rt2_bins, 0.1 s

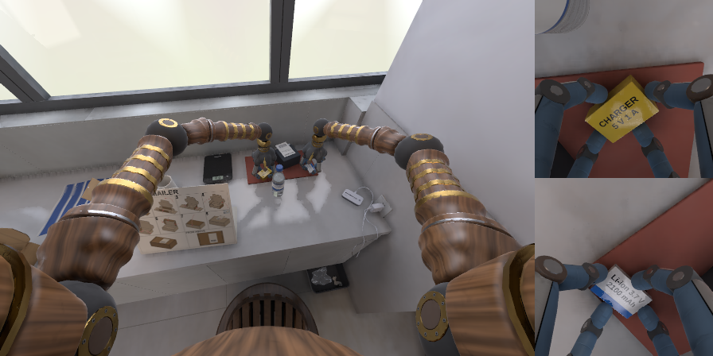R 827 -259 27, 0 1 -100, 95 32 0, 62, tips 0 -40 179, 26 0 178, -1 41 178, -35 0 177. L 784 17 35, 0 1 -100, -75 66 1, 74, tips 0 48 179, 41 0 179, 0 -45 179, -30 0 179. Base. Head 0 52. Camera 115 -2 829, 62 0 -79, 0 -100 0

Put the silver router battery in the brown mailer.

0 128 128 128 128 128 128 210 128 128 128 128 128 128 128 128 128 128 128 128 128 128 128 128 128 128 161 128 128 128 128 128 128 128 128 128 130 128 128 128 128 128 128 128
